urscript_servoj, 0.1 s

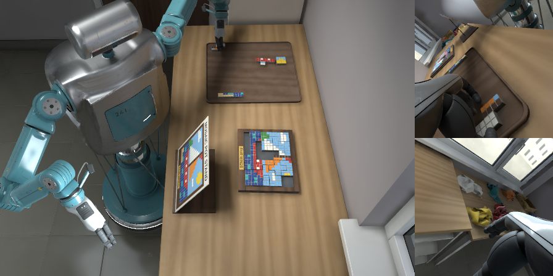R joints 48 56 -13 124 56 -101 36, 474 -329 230, 0 0 -100, 100 0 0, 96, tips 15 -12 123, 21 106 124, 4 106 125. L joints 81 127 -145 59 -7 77 29, -78 626 22, 0 0 -100, -77 64 0, 32, tips 15 -15 108, 16 -79 109, 7 -43 74. Torso joints 289. Base. Camera 1015 -354 1299, -45 36 -82, 65 76 -2
servoj([0.8311, 0.9753, -0.2277, 2.1728, 0.9832, -1.7711, 0.6241]) # right
rq_move(0) # right
set_thumb([0.015, -0.012, 0.123]) # right
set_index([0.021, 0.106, 0.124]) # right
set_middle([0.004, 0.106, 0.125]) # right
servoj([1.4197, 2.2184, -2.5280, 1.0291, -0.1146, 1.3384, 0.5011]) # left
rq_move(171) # left
set_thumb([0.015, -0.015, 0.108]) # left
set_index([0.016, -0.079, 0.109]) # left
set_middle([0.007, -0.043, 0.074]) # left
set_torso([0.289])
set_base([0.000, 0.000, 0.0000])

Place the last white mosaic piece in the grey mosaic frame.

servoj([0.8324, 0.9752, -0.2280, 2.1730, 0.9835, -1.7720, 0.6243]) # right
servoj([1.4345, 2.2200, -2.5309, 1.0312, -0.1251, 1.3295, 0.5069]) # left
rq_move(169) # left
set_thumb([0.015, -0.014, 0.109]) # left
